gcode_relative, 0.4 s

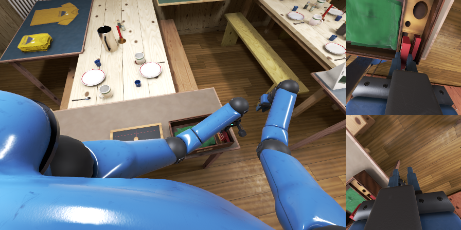R 688 -327 162, 17 1 -98, 8 -100 0, 22. L 498 -137 149, 0 0 -100, 49 -87 0, 16. Base. Camera 95 20 867, 49 15 -86, 29 -96 0

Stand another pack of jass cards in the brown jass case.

T2 G91 G1 X-2.6 Y-1.2 Z-36.9 A0.0 B0.0 C0.0 S12.5
